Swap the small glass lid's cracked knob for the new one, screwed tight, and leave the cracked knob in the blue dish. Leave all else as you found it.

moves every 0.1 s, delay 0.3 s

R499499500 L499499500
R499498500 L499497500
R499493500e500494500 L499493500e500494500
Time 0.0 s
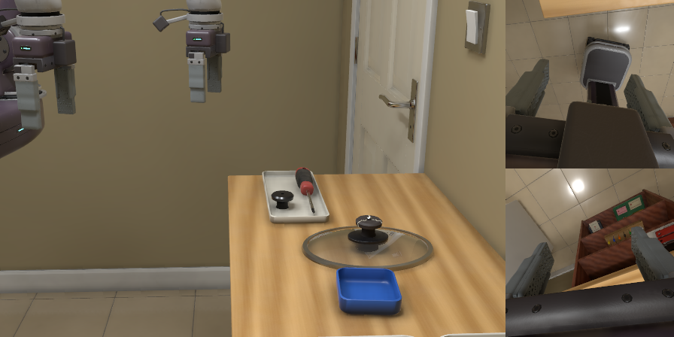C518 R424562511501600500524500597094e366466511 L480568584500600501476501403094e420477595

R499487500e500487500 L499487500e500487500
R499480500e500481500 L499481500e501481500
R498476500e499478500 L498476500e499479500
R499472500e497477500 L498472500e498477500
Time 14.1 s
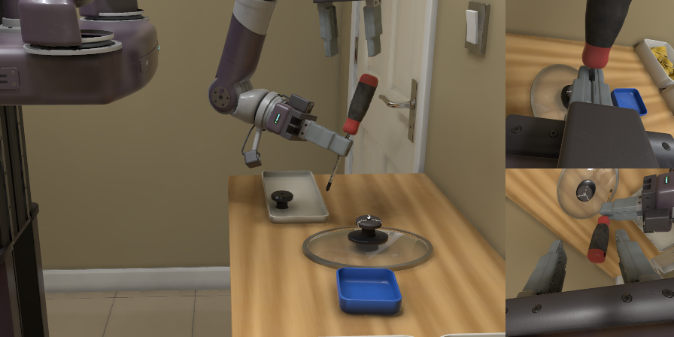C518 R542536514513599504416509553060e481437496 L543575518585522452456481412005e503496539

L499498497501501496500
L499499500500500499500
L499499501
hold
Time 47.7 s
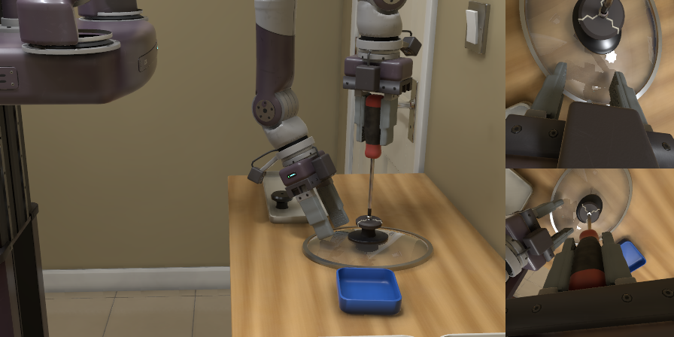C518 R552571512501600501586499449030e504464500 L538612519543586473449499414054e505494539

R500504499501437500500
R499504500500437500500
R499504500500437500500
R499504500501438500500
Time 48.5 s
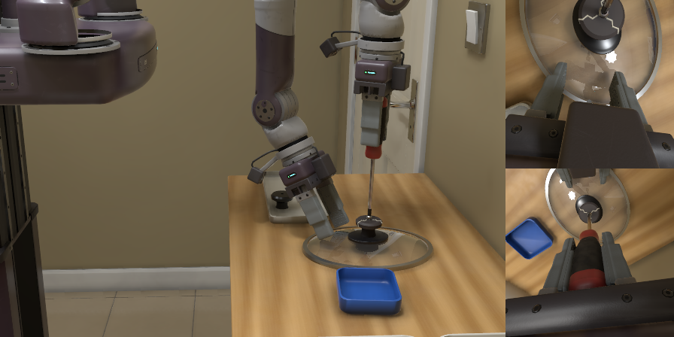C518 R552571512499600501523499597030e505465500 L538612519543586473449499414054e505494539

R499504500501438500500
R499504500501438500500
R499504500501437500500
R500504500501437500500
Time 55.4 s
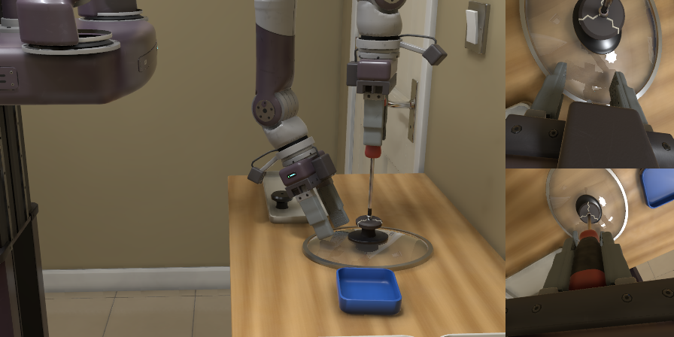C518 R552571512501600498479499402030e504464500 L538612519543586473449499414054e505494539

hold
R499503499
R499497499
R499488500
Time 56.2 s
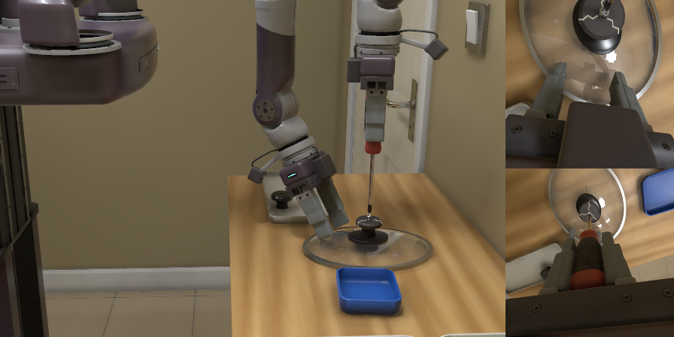C518 R552566512502600498482499402030e502460500 L538612519543586473449498414055e505494539

R477485454500511501500 L506466496503500502500
R473493448500513501500 L511466492504500506500
R472498446500515501500e492484472 L519478487506500510500e497483502
R473500445500516501500 L524492485507500513500
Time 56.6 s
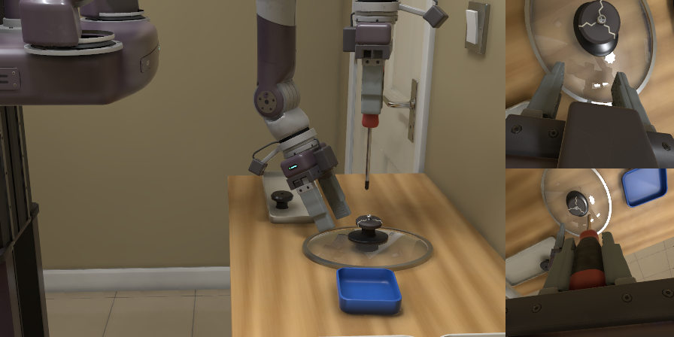C518 R547555500501600499472499404030e495450492 L539605519542587475449500414059e503486539

R474501446499516501500 L523499485507500513500
R474501446499517501500 L518500490506500510500
R473499446499518501500 L509498495503500505500
R472498446499519500500
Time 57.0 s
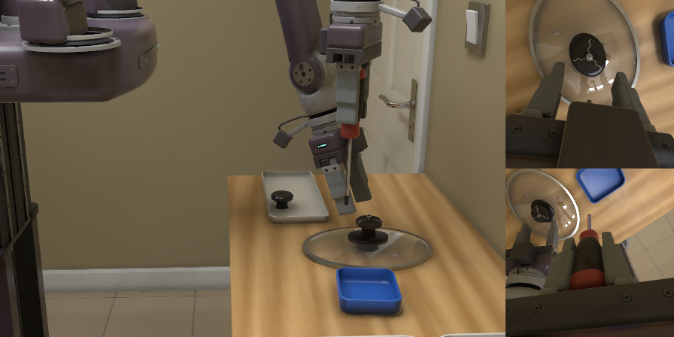C518 R536555477500600500452500413030e490444480 L548600513527595484449500414059e504484539

R471499447499519500500 L498499501
R472499447500520500500
R474499448500519501500
R476500449499518501500
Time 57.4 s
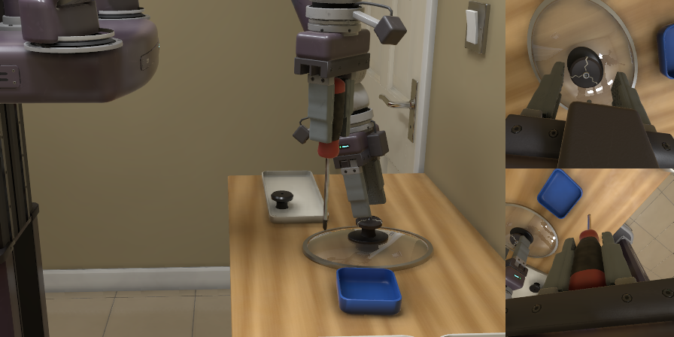C518 R525555454500600500430500428030e484442468 L551599511523596487450500414059e504486538

R480500459499515501500
R485499472499511500500
R491499485
hold
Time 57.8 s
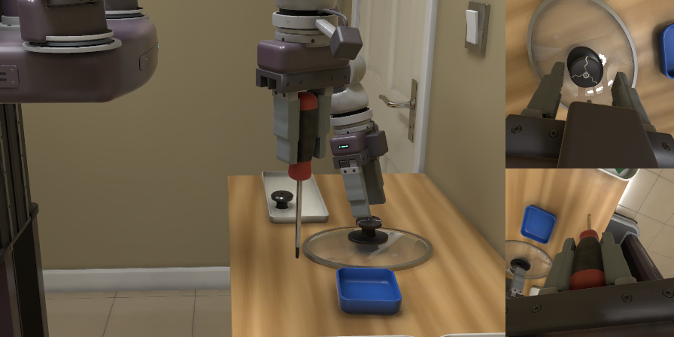C518 R516555434500600501414500448030e480443458 L551599511523596487450500414059e504486539

hold
hold
L499500501
hold
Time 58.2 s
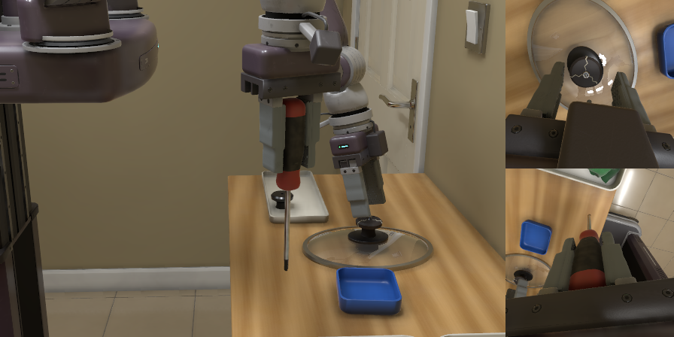C518 R514555429500600500412500452030e479443456 L551599512523596487450500414059e504486539

R498498502
L498500502
R498499502
hold
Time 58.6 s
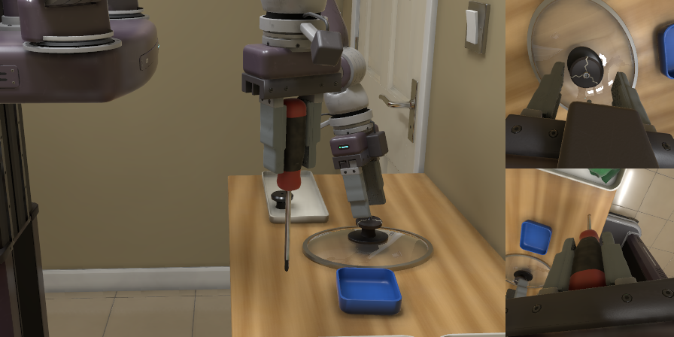C518 R514555429500600500412500452030e479443456 L551600511523596487450500414059e504486539

hold
hold
L499507502500499500500
L499514504
L499516503
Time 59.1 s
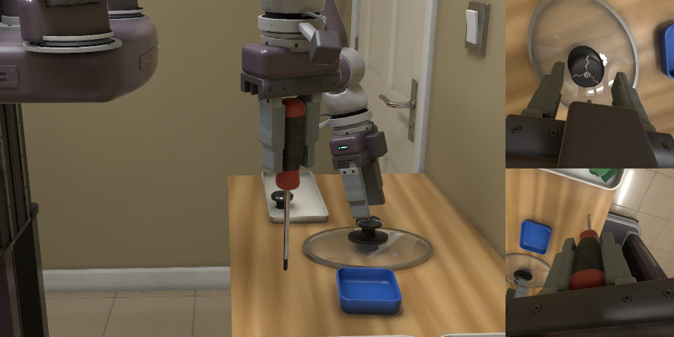C518 R514555430500600500412500452030e479443456 L551600512523596487450500414059e504486539

L499513502500500500500
L498507501
hold
hold
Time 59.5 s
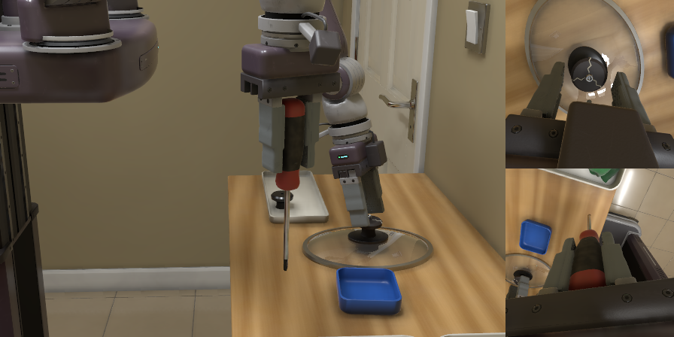C518 R514555430500600500412500452030e479443456 L551605512523597487450500413059e505491539

L499499501500500500460
L499499501500500500460
L499499501500500500460
L499499501500500500490
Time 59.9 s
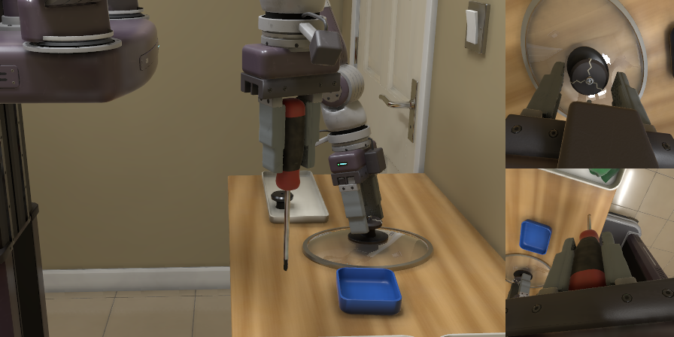C518 R514555430500600500412500452030e479443456 L551607512523597487450500413059e505492538

L499498501500500500490
L499496501500500500490
L499493501
L499491501
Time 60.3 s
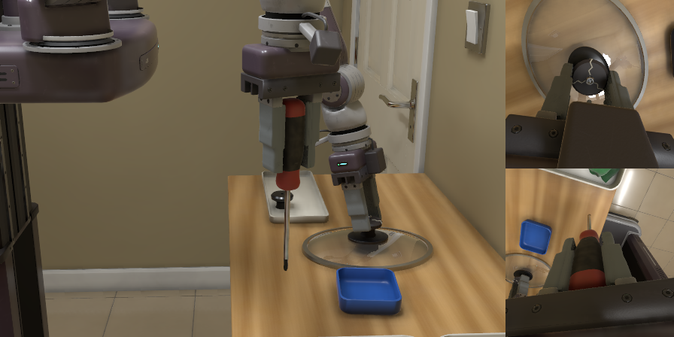C518 R514555430500600500412500452030e479443456 L551607512522597487450500413041e505492538

L499492501
L499495501
L499497501
hold
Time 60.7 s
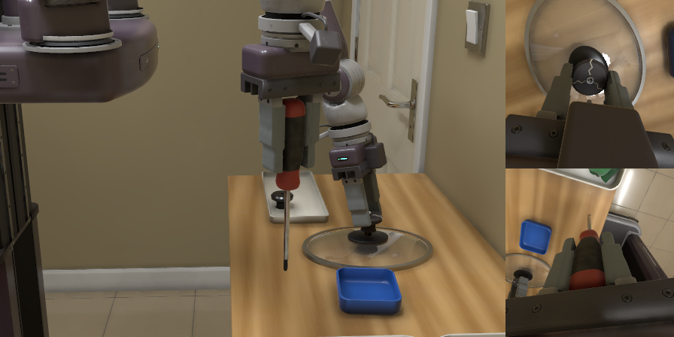C518 R514555430500600500412500452030e479443456 L551604512522597488450500413041e505490539

hold
L498486496499501500500
L497475488499503500500
L495478473500506500500
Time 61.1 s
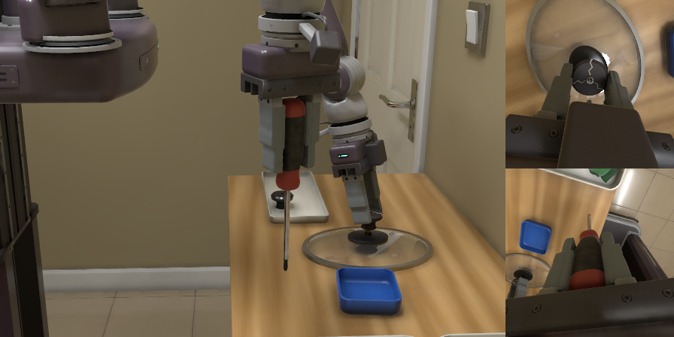C518 R514555430500600500412500452030e479443456 L551603512522597488450500413041e505489539

R498498501 L493489459500508500500
L493496452500509500500
L492499451500509500500
L492499451499509500500
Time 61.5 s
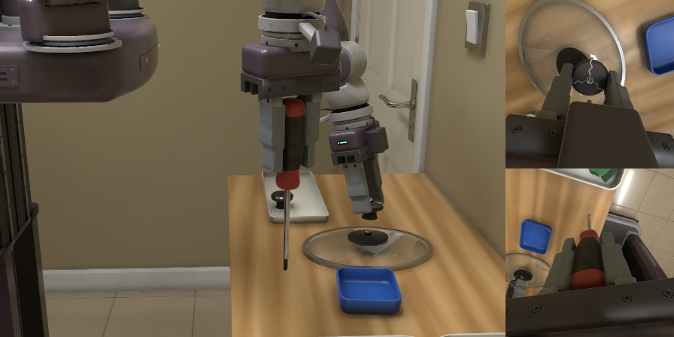C518 R513555430500600500412500452030e479443456 L549596502522597486444500417041e501486534

L491499453499508500500
L492502455499508500500
L493506459499507500500
L495513474499505499500
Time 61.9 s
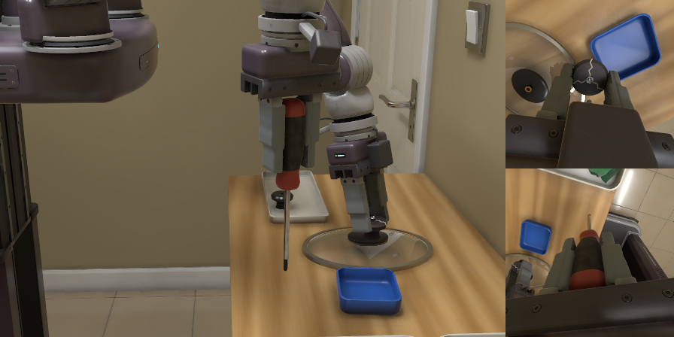C518 R514555430500600500412500452030e479443456 L547596481519597484434500425041e497494525

L497518489
L498513498
L499504501499500500500
hold
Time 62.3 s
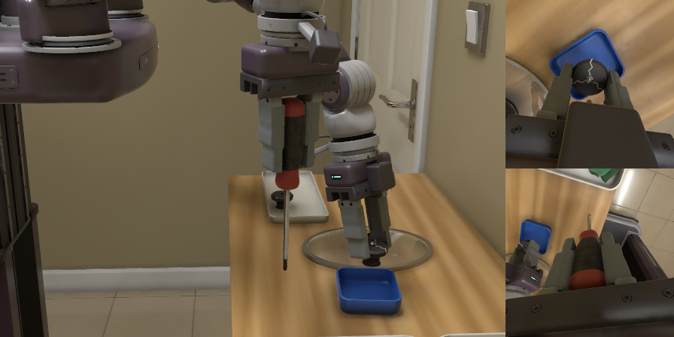C518 R513555430500600500412500452030e479443456 L545601469518597483429501430041e493509521

hold
hold
hold
hold
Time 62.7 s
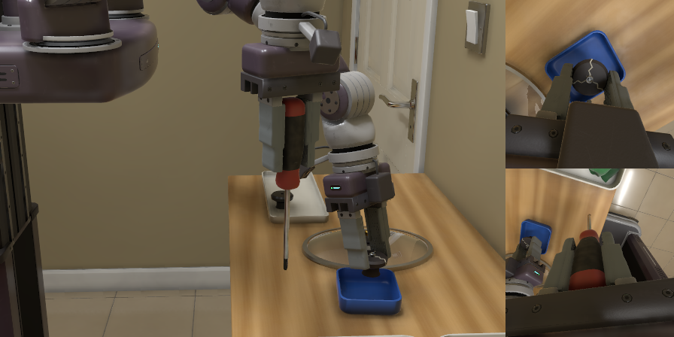C518 R513555430500600500412500452030e479443456 L545603469518597482429500430041e493510521

L499498502
hold
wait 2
L497508503
L497518505
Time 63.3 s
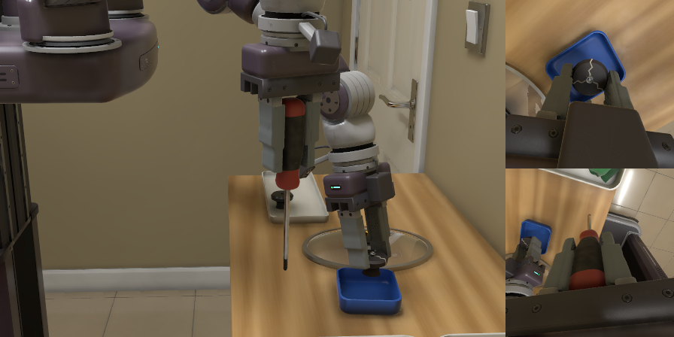C518 R514555430500600500412500452030e479443456 L545603469518597482429500430041e493510521

L497522505
L499518503
L499513502
L498508501
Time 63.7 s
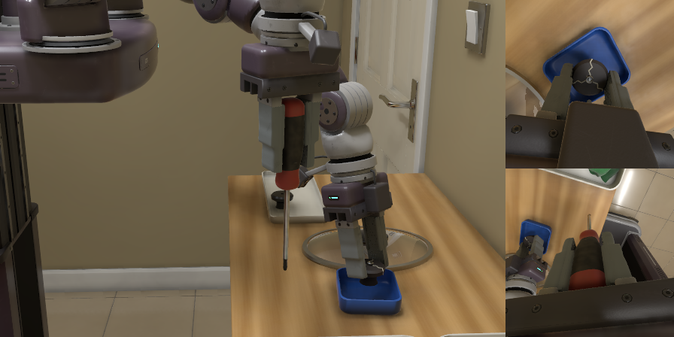C518 R514555430500600500412500452030e479443456 L545609470518597482429500430041e493516522

L498503501e500505500
L498501502500499500500
L498501502
hold
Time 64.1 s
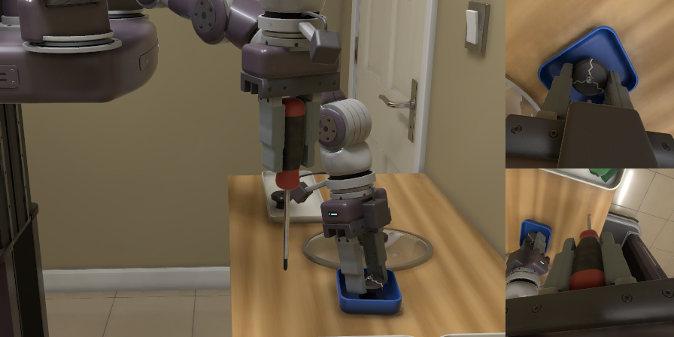C518 R514555430500600500412500452030e478443456 L545613470519597482429500430041e492521523

hold
L499499501
hold
hold
hold
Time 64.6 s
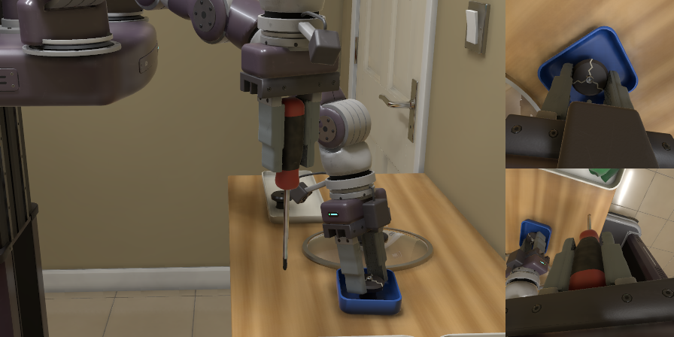C518 R513555430500600500412500452030e478443456 L545613470519597482430500429041e492522523

hold
L498499502500500500511
hold
hold
hold
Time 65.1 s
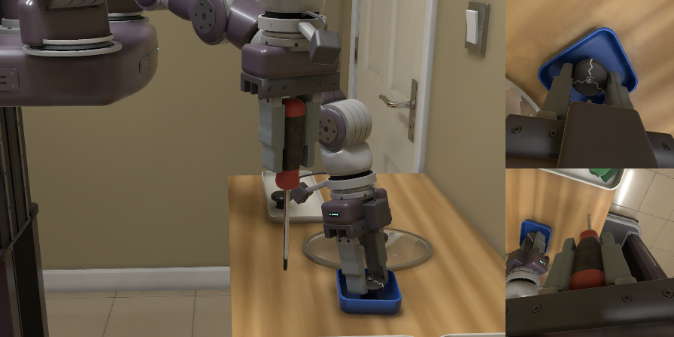C518 R514555430500600500412500452030e478443456 L545613470519597482430500429041e492522523

L499494501
L498481502
L497470506
L493470520500498500500
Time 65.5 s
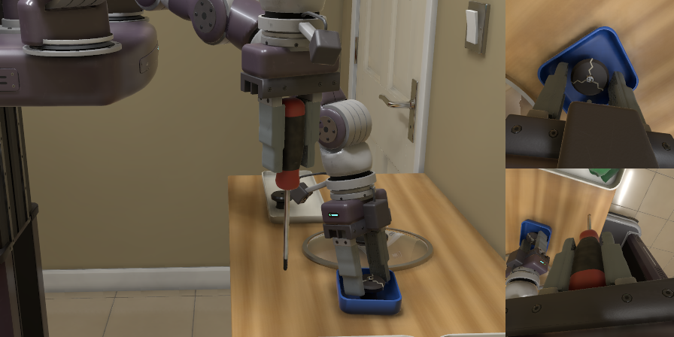C518 R514555430500600500412500452030e478443456 L545613470518597482430500429052e492521522

L488477536501496501500
L485488547502495502500
L485496552502495502500
L484500553502494502500
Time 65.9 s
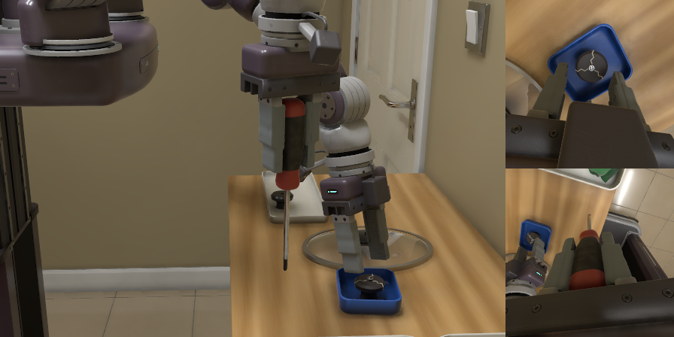C518 R514555430500600500412500452030e478443456 L543602475519597482431500428052e495499523

L484500553502493502500
L484501553502493502500
L484501554502492502500
L484501553502492502500
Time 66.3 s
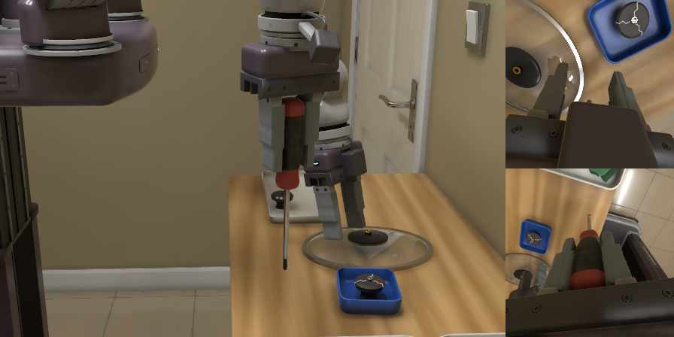C518 R514555430500600500412500452030e478443456 L537601496518597485437500423052e497486530

L483501554502491502500
L484501553502490502500
Re500501500 L484501553502490502500e512491523
L484501555502489502500
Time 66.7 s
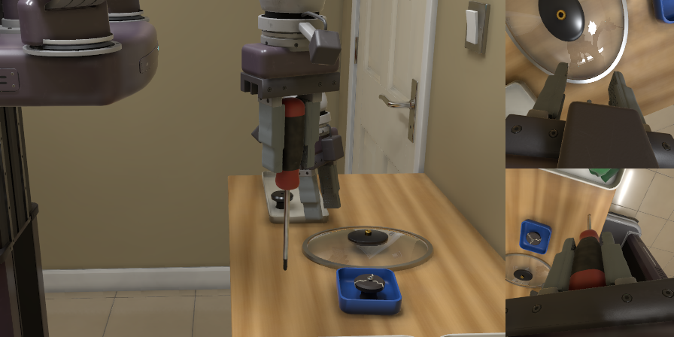C518 R514555430500600500412500452030e478443456 L530601517517598489445500416052e500479538

L484501555501488502500
L484501554501487502500
L485502550501487502508
L488506541501489502500
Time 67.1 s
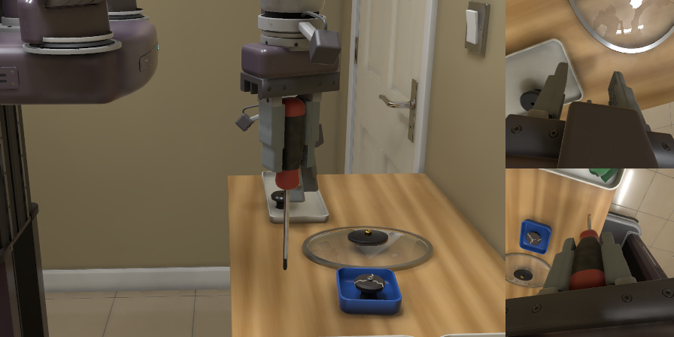C518 R514555430500600500412500452030e478444456 L524601538515599493459500409052e504476549

L491509528501492501500
L494506514
L497502505501498500500
hold
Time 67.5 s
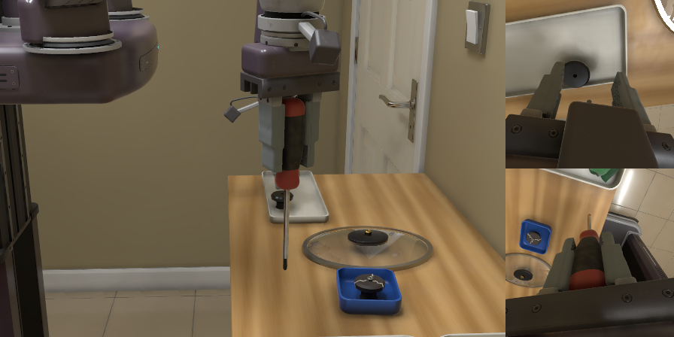C518 R513555430500600500412500452030e478444456 L518603556514599495474499403060e507477560

hold
hold
hold
hold
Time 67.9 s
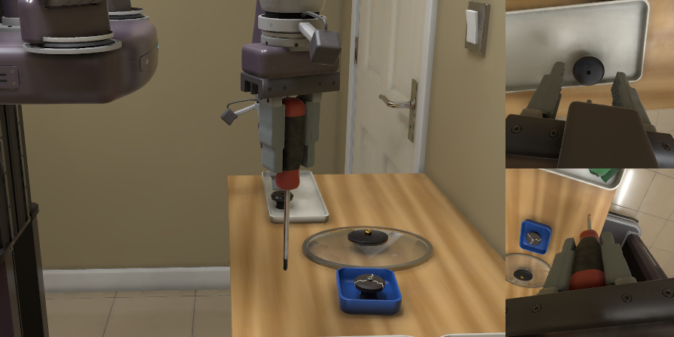C518 R514555430500600500412500452030e478444456 L517604558514599497477500403060e508478561

L497508501
L495517502500501500500
L496519502
L498515501
L499509501
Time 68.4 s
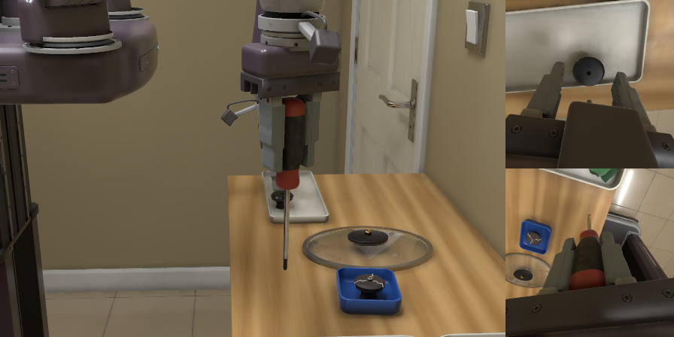C518 R513555430500600500412500452030e478444456 L517607558514599497477500403060e509482560

hold
hold
L498499501500500500460
L498499501500500500460
